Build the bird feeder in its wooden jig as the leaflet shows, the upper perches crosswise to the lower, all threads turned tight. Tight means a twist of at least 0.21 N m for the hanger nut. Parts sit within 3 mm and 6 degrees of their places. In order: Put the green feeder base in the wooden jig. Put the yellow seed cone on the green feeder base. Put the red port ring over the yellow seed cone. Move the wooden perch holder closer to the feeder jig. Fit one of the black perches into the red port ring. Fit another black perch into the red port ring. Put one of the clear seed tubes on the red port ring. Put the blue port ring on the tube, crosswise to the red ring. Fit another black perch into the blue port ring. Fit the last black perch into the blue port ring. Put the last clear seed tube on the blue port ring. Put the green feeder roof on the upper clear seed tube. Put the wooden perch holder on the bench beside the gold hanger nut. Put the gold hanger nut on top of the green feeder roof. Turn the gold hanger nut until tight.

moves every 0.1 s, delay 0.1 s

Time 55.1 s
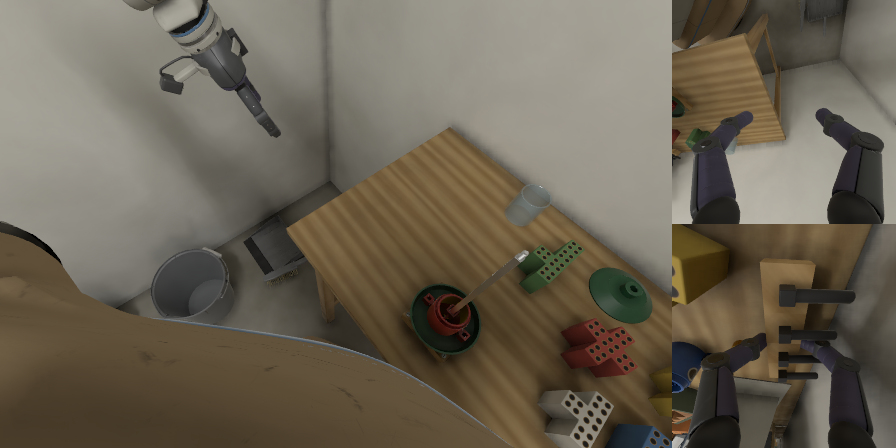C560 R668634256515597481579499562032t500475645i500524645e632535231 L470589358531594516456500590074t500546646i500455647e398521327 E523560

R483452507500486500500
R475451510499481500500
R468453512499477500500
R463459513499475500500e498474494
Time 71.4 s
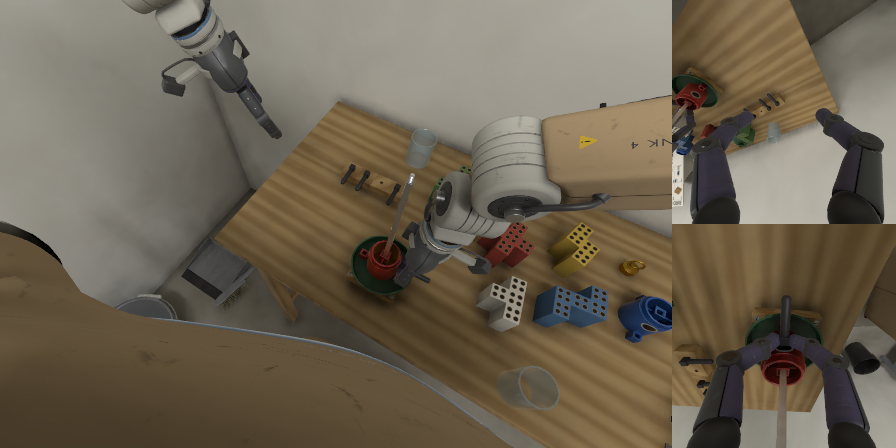C560 R531632305488599509449501414008t500488646i500512646e577528279 L470590357531594516456500590074t500546646i500455647e400521327 E523560

Re498506500
Rt500507497i500490496
Rt500506498i500490497
Rt500508497i500489497
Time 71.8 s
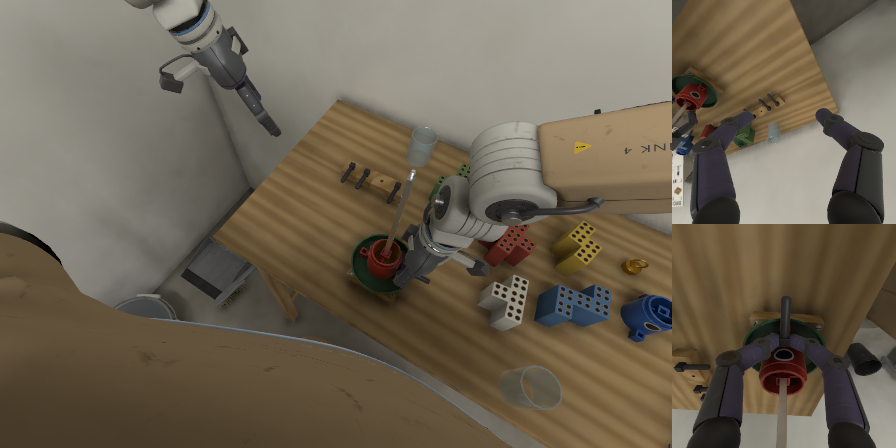C560 R531631305488599509449502414007t500488646i500512645e577526279 L470588357531594516456500590074t500546646i500455647e400520326 E523560

Rt500506498i500491497
Rt500508497i500489496
Rt500504498i500494498 L504501498500499500500t500487500i500512500
Rt500501500i500499500 L510505497501498499500
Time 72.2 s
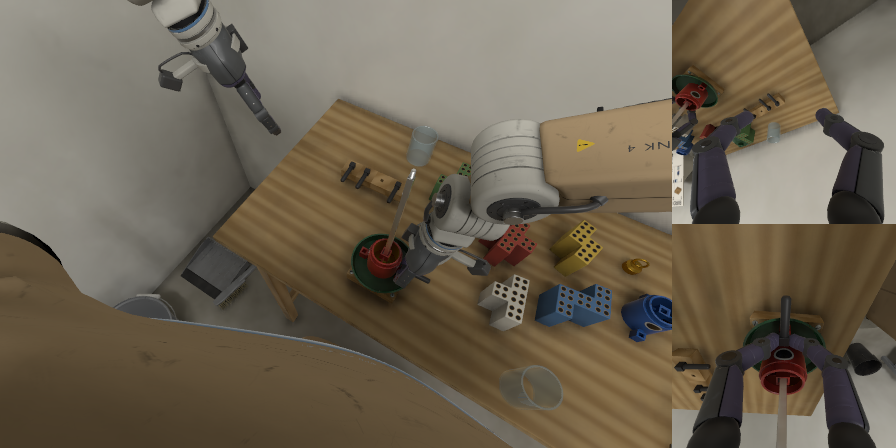C560 R531631305488599509449502414007t500488646i500512646e577526279 L471588357531594516455500589070t500543646i500457647e400520327 E523560

Rt500498500i500502500 L520512495502495498500t500488500i500512500
Rt500496500i500504500 L533520493503490496500t500488500i500512500
Rt500495500i500505500 L543526491504485494500t500489500i500512500
L550532490505481492500t500489500i500512500
